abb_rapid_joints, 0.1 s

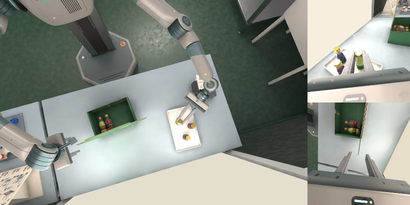R joints 95 23 -89 65 -85 97 -49, 739 -171 258, -5 0 -100, 100 3 -5, 50. L joints 51 42 -41 49 -60 64 -82, 802 360 101, 47 -77 -43, -85 -52 0, 24. Torso joints 735. Base. Camera 798 202 1132, -14 5 -99, 34 94 0
T_ROB_R: MoveAbsJ [95.2,22.5,-88.5,64.6,-85.3,97.3,-49.2], vmax, fine, tool0;
T_ROB_R: g_MoveTo 50.2;
T_ROB_L: MoveAbsJ [50.8,41.7,-40.6,49.0,-60.4,63.5,-81.7], vmax, fine, tool0;
T_ROB_L: g_MoveTo 23.9;
Set_torso [735.1];
Set_base [0.0,0.0,0.0];

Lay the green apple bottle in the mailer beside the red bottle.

T_ROB_L: MoveAbsJ [51.4,42.6,-40.9,51.0,-61.0,64.0,-81.3], vmax, fine, tool0;
T_ROB_L: g_MoveTo 0.2;
Set_base [0.1,0.0,0.0];
